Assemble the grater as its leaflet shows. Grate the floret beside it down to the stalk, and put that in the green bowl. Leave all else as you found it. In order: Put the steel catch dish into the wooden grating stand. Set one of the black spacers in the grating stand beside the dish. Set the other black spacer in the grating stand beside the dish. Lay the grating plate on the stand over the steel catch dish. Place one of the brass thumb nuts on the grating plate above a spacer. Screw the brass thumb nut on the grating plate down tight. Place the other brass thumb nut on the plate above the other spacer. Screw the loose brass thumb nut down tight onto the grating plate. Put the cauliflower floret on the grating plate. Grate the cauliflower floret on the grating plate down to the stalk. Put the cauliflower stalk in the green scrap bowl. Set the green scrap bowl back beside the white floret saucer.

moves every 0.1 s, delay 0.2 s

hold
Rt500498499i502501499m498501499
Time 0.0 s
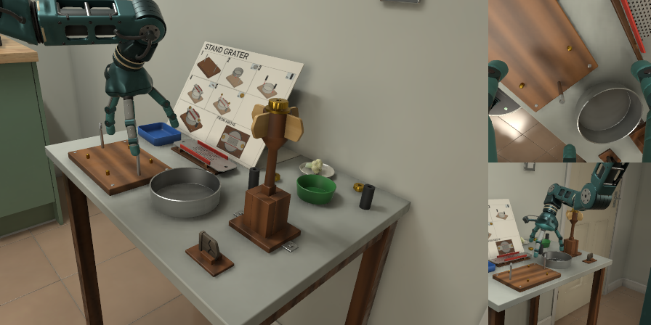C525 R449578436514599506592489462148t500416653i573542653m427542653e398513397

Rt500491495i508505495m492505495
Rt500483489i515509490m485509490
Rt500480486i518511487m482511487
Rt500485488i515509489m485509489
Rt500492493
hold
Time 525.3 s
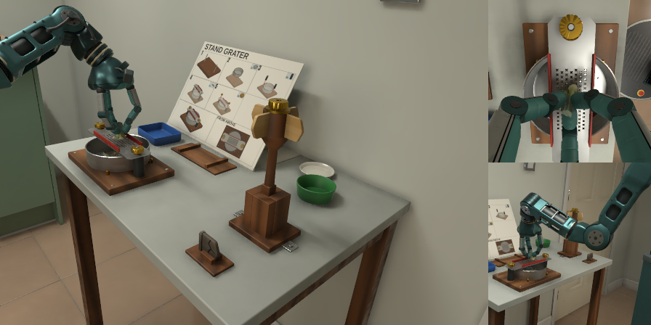C525 R435581446514598486404510475007t500487651i509505650m490506651e380544394

R494501506
R483506519
R476506525
R477499526t500516491i483490488m521488485
R476495524i483490489m521488486
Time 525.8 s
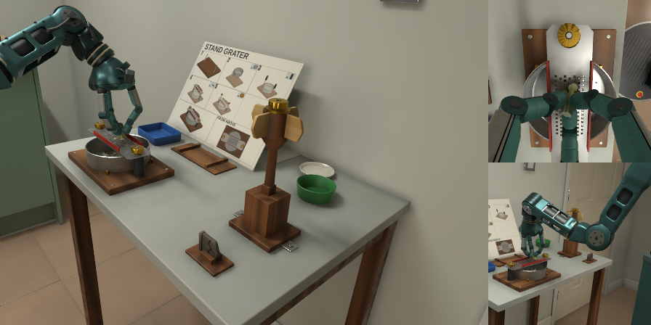C525 R433581448514598485404510475007t500487651i508505649m489506651e379544394

R484498516t500518490i481489487m524486483
R498505502t500520488i478487484m526484480
R511508489t500515492i484491489m520488486
R518505482i485491490m519488487
R520503478i484490489m520488486
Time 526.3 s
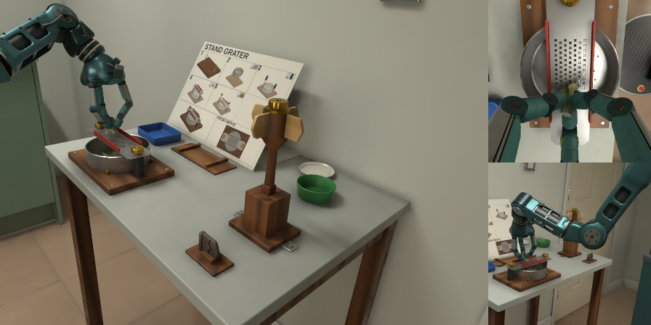C525 R427581454515598485404511475007t500487651i508505650m489506651e378542399

R521503477t500518490i481489487m523486484
R520501478t500521488i478487484m525485482
R518497480t500522486i477486482m526484480
R509497490
R495501506t500520488i480488485m523486483
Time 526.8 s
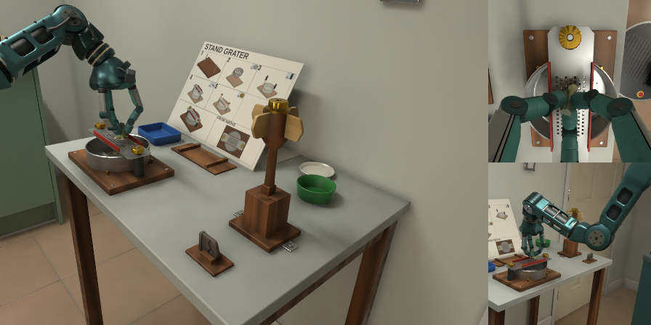C525 R436580445514598486404510475007t500487651i508505650m490506650e380544394

R482505519t500521488i478487484m525485482
R476506525t500518490i481489487m523486484
R477500526t500517490i483490488m521487485
R477494524t500515492i485491490m519488487
R485497515t500517490i483490488m522486484
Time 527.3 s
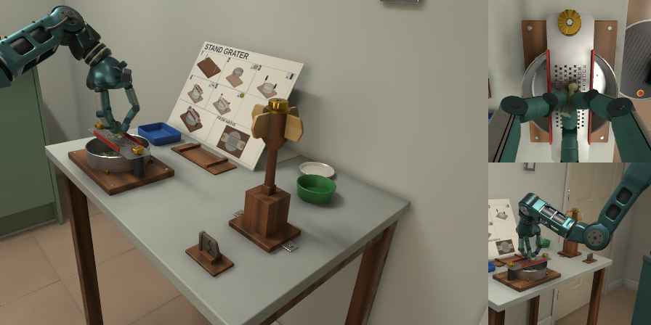C525 R431581451515598485404511475007t500487651i508505649m489506651e379543396

R499505501t500519489i481488486m524485482
R511508489t500518490i482489488m522486484
R517505482t500515492i486491491m518488487
R519503478t500516491i485491490m519487486
R521504477t500518489i482489487m522486484
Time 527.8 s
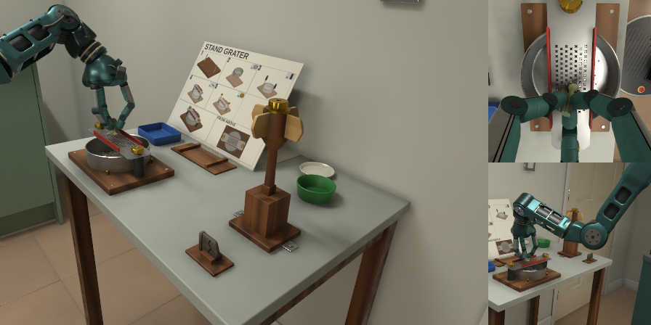C525 R428581453514598486404510475007t500487651i508505649m490506651e378542399

R520501478t500521487i479487484m524484482
R518497481t500523486i478486483m525484481
R509497490i478486483m525484481
R495502506t500520488i481488485m523485483
R482506518t500521487i479487484m524484482
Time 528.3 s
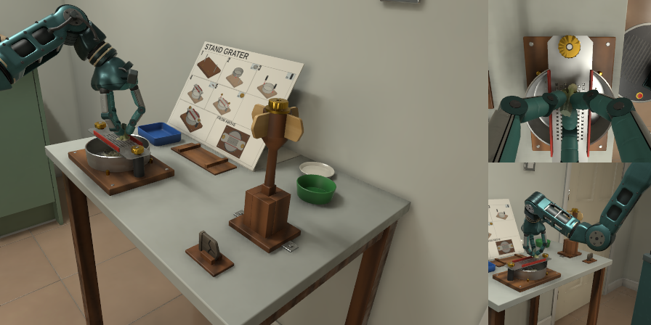C525 R437580444514598486404510475007t500487651i508505650m490506650e380544393

R476506524t500522486i478486483m525483480
R477499526t500517490i485490489m520486486
R477495525t500517491i485490490m519486486
R482495519t500519489i483489488m522485483
R490497510t500522487i480487485m525483480
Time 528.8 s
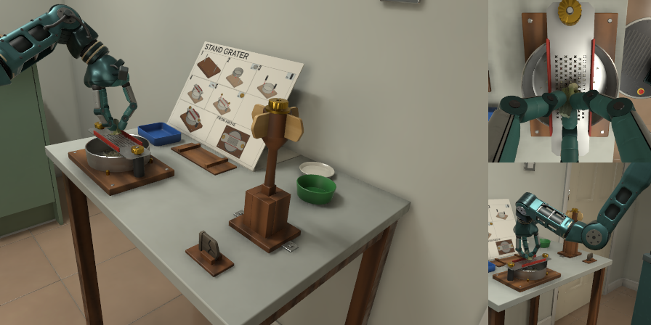C525 R428580453515598485404511475007t500486651i508504649m489506651e378543397

Rt500521488i481488486m523484482
Rt500516491i487491491m518487487
Ri487491491m518486487
Ri487491491m518486487
Ri487490491m518486487
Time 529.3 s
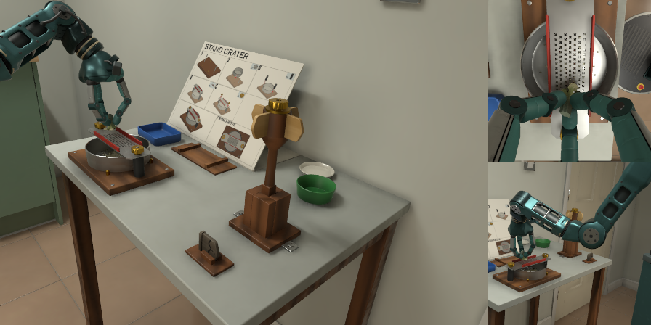C525 R425579456514598485404510475007t500486651i508505649m490506651e377541401

Ri487490491m518486487
R501500499i487490491m518486487
R505504494i487490491m518486487
R511508489i487490491m518486487
R516507483i487490491m518486487
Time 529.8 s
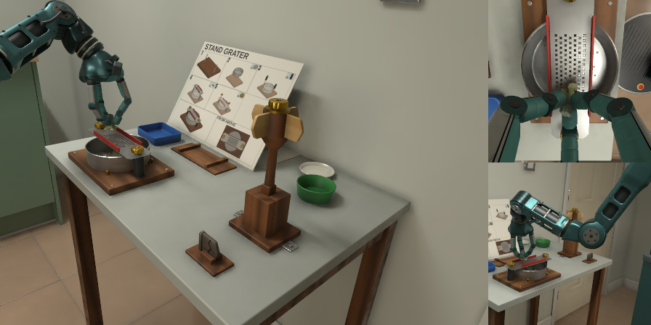C525 R425579456514598485404510475007t500486651i508505650m490506651e377541401

R518503481i487490491m517486487
R520502479t500518490i486489490m519485486
R520501478t500520489i483488488m521484484
R519498479t500522487i480486485m523482482
R514495484t500523486i479485483m524482480
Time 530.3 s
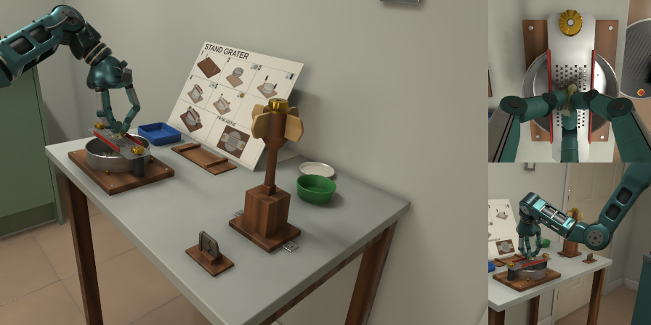C525 R433581448514598486404510475007t500486651i508505650m490506650e379543396

R501498499t500521487i482487486m522483483
R487504514t500522487i481486486m523482482
R479505523t500521488i483487487m521483483
R476501525t500517491i488490491m516485488
R477496524i488490491m516485488
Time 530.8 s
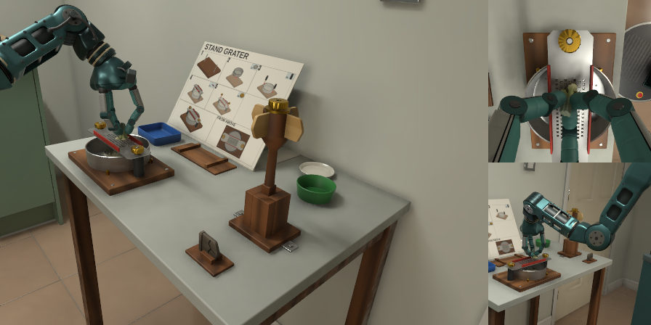C525 R433581448514598485404510475007t500486651i508504650m490506651e379543395

R481495521i488490491m516485488
R493500507i488490491m516485488
R506506493i488490491m516485488
R515506483i488490492m516485488
R519502480i489490492m515485488
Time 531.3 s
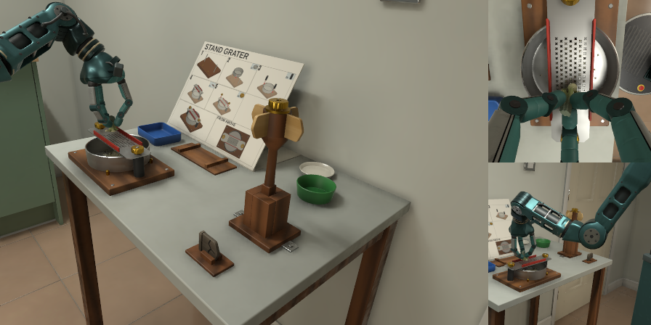C525 R427581454514598485404510475007t500486652i508505650m490506651e378542399

R520501479t500518490i487489491m517484487
R520501479t500520488i485487488m519483485
R519498480t500522487i482486486m521482484
R515495484t500524485i481485484m522481482
R501498498t500521487i484487487m520483485
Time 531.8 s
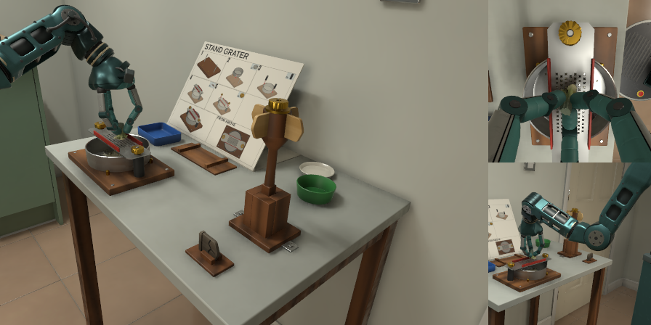C525 R435580446514598486404510475007t500486652i508505650m490506650e379543395

R487504513t500522487i483486486m521482483
R478505523t500521487i484487487m520482484
R476501525t500517490i489490492m515485489
R477496524i489490492m515485489
R481495520i489489492m515485489
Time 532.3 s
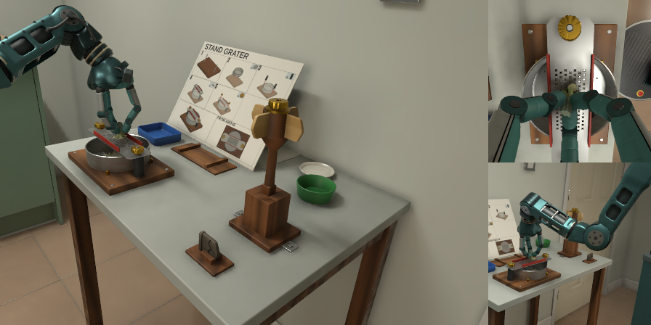C525 R432581449514598485404510475007t500486651i508505650m490506650e379543395

R493500507i489489491m515484488
R506506494i489489491m515484488
R515506484i489489492m515484489
R519502480i489489492m515484489
R520500479t500518490i489489492m515484489
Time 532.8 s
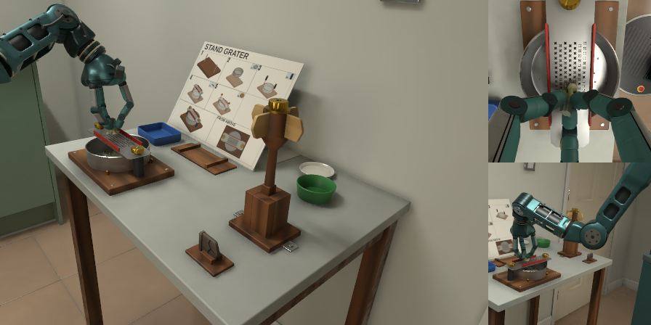C525 R427581454514598485404510475007t500486651i508505650m490506651e378542399

R520500480i489489492m515484488
R517496482i490489492m514484488
R513493486i490490492m514485489
R500497500t500519489i488488490m516483487
R487504514t500521487i485487488m519482484
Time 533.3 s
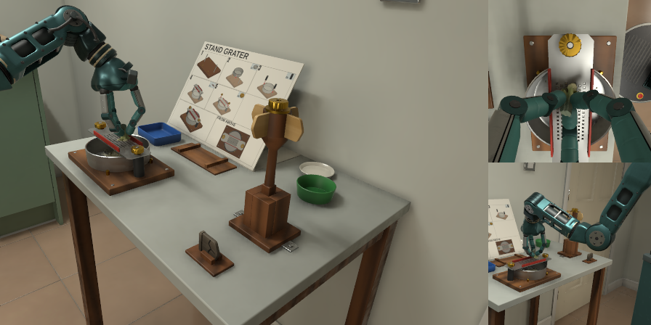C525 R437580444514598486404510475007t500486651i508505650m490506651e380544393

R478506523t500523486i483486486m521481482
R475504526t500524485i483486486m522480480
R477496525t499518490i489489492m516483487
R480494520t499516491i490490493m515484488
R492499507t499518490i490489493m515484488
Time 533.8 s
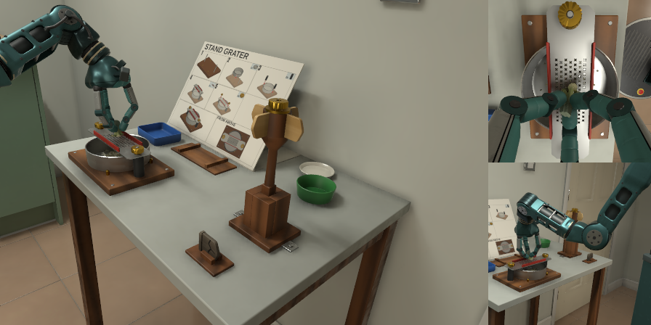C525 R428580453514598485404510475007t500487651i508505649m490506651e378542398

R506506494i490489492m515484488
R515507484i490489492m515484488
R519503480i490489492m515484488
R520501479i490489493m514484489
R520500479t499520488i488488490m517483486
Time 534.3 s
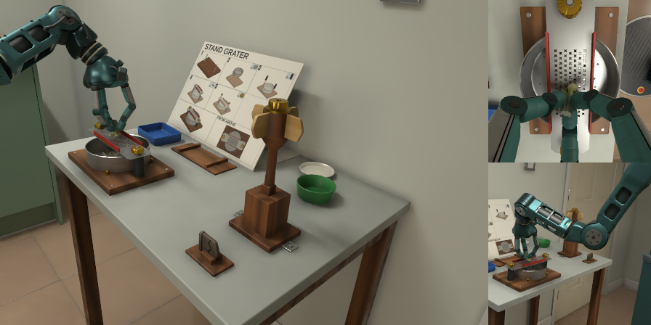C525 R430581451514598485404510475007t500486651i508505650m490506651e379543397

R518497481t499522487i485486488m519481484
R514495485t499524485i482485486m522480482
R500498499t499522487i485486488m519481484
R487504513i483485486m522480481
R478506523i483485486m522480481
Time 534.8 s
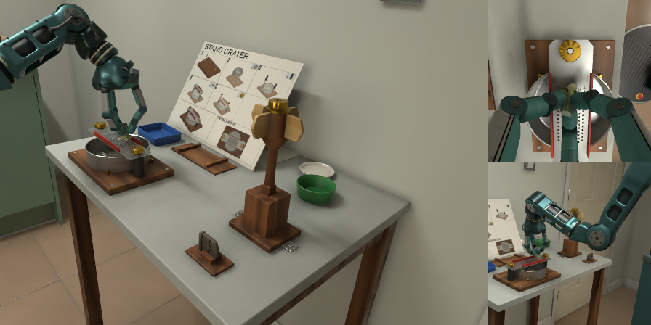C525 R438579443514598486404510475007t500487651i508505650m490506651e380544393

R474504526i483485487m522480481
R476497525t499517491i490489493m516483487
R480494522t499515492i492490494m514484489
R488494513t499517490i492490493m514484488
R495497505i492490493m513484488
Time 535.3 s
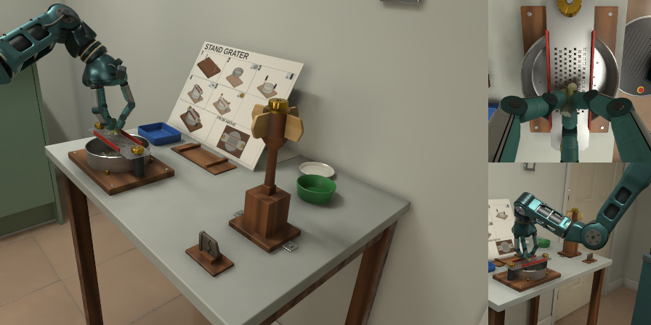C525 R426580455515598485404510475007t500486651i508505650m489506651e378542400

Ri492490494m513484489
Ri492490493m514484488
R501501499t499518490i490489493m515483488
R506505494i490489492m515483487
R511509489t499519489i490489492m515483487
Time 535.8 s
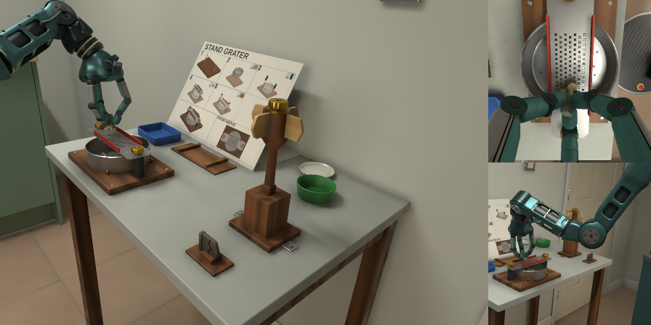C525 R425579457514598485404510475007t500487651i508505650m489506651e377541401

R516508483i490489493m515483488
R518503480i490489493m515483488
R520502478t499520489i489488492m516482487
R520502478t499522487i486486489m519481484
R518498480t499524485i483485486m521480482
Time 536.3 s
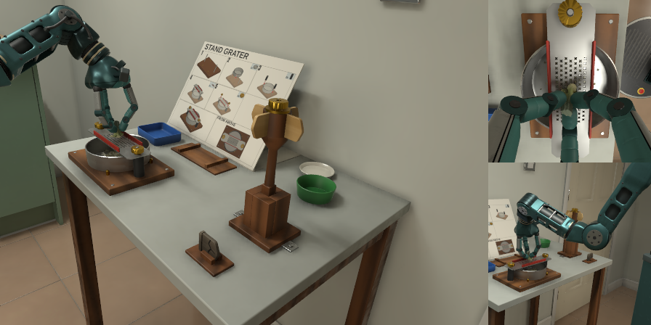C525 R432581449514598486404510475007t500487651i509505650m490506651e379543395

R514495485i482484485m522480481
R502498499t499522486i482484485m522480481
R488505513i483485486m521480481
R478507522i483485486m522480481
R475505526i483485486m523479480
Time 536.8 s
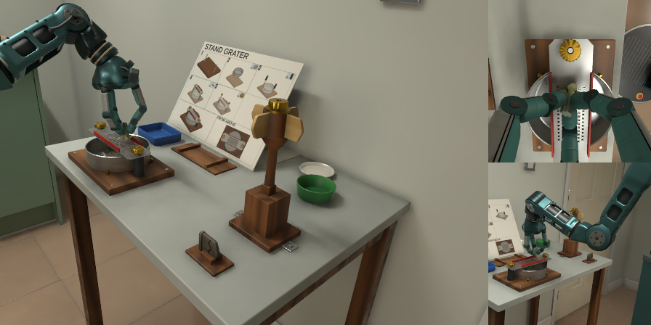C525 R437579444514598486404510475007t500487651i508505650m490506651e380544393

R477496526t499517490i489488492m516482486
R480493521t499516492i491489494m515483488
R492498507t499518490i491489493m515483488
R506506493t499519489i490488492m515483487
R515508483i491488492m514483487
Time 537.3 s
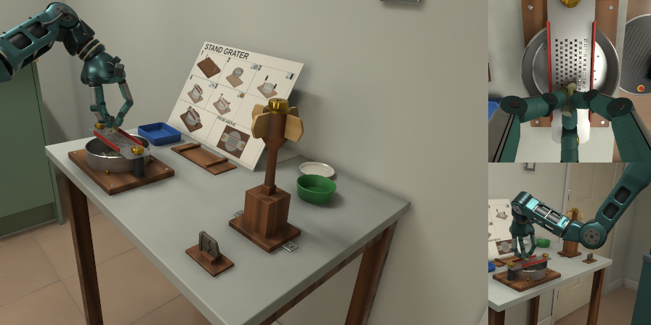C525 R425579456514598485404510475007t500487651i509505650m490506651e378542400

R519503480i491489493m514483488
R520501479t499520489i489488492m515482488
R520501478t499522487i486486489m518481485
R518497481t499524485i483485486m521480482
R514494485t499525484i482484485m522479481
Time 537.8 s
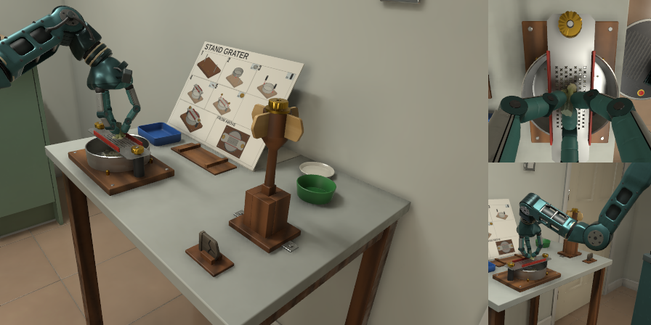C525 R433581448514598486404510475007t500487651i509505650m489506650e379543395

R501498499t499521487i485485488m519480484
R487505513i483485486m521480482
R478507523t499522486i482484485m522479481
R474505526i483484486m523478479
R476498526t499520488i486486489m521479482
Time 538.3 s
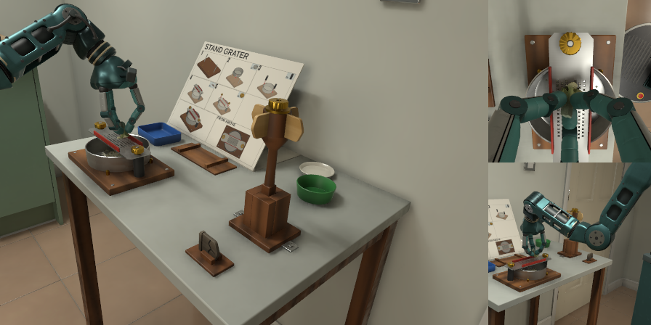C525 R435580446515598485404511475007t500487650i508505650m489507652e380544394

R480494522t499516491i490488492m517481485
R491501509t499518490i487487490m520480483
R505507494t499523486i484485488m522479480
R515507484t499519490i491489493m516482486
R519503480t499518490i491489493m516482486
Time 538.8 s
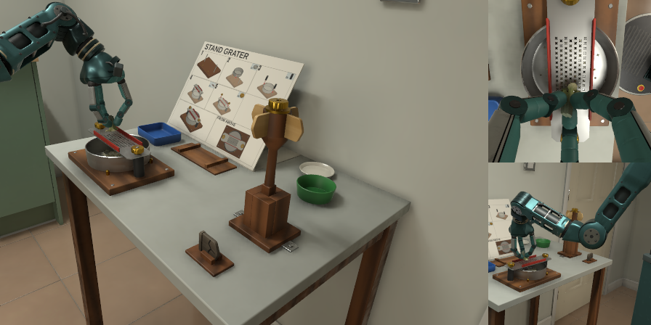C525 R427581455514598485404510475007t500487651i508505650m489506651e378542399

R520503478t499520488i488487491m518481485
R521503477t499523486i485485488m520480483
R519499479t499525484i482484485m523479480
R515496484t499524485i482484486m523479481
R502499498t499522487i482484486m522479481
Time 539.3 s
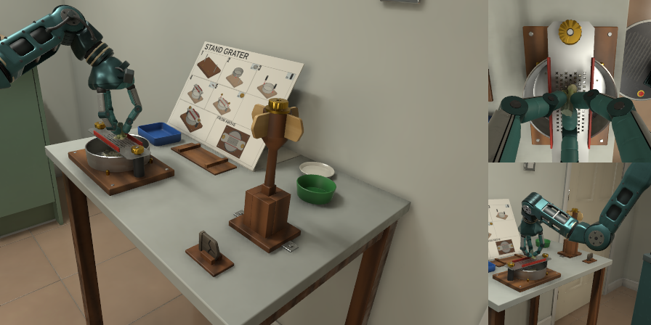C525 R435580446514598486404510475007t500487651i509505650m489506650e379543395

R488504513t499520488i485486488m520480483
R478506522t499522487i482484486m523479480
R476502526t499521487i485486488m520480483
R477496525t499517491i491489493m515482488
R481493520t499517490i491489493m515482488
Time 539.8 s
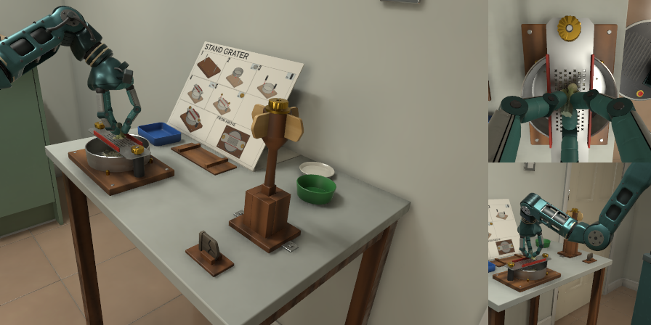C525 R432581449514598485404510475007t500487651i508505650m489506651e379543395

R493499507t499518490i491489493m515482488
R506507494t499518489i491489492m515482487
R515508484t499518489i491489492m515482487
R519503480i490489493m515482488
R520502478t499519489i489488492m516482487
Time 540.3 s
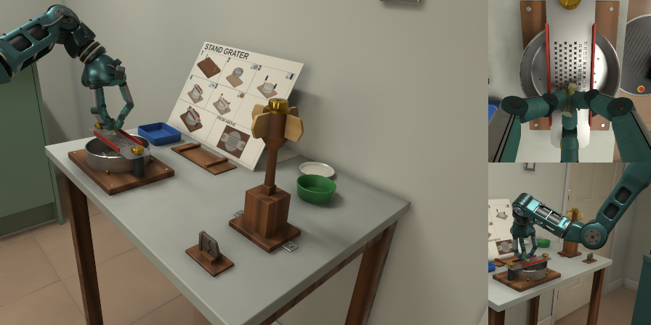C525 R428581454514598485404510475007t500487651i509505650m489506651e378542399

R521502477t499522487i485486489m519480485
R519497481t499522486i484485487m520480483
R514492485t499520488i487487490m518481486
R501498498t499522486i484485487m520480483
R487505513t499524485i481484485m523479481
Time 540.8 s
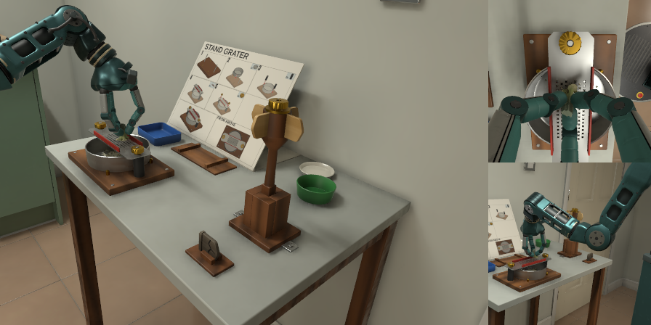C525 R437580444514598486404510475007t500488651i509505650m489506650e380544393

R478507523t499522486i482484485m523478480
R475505526t499521487i482484486m524478478
R477497526t499518489i485486488m521479481
R479493522t499514492i490489493m516482486
R485495514t499517491i487487491m519480484
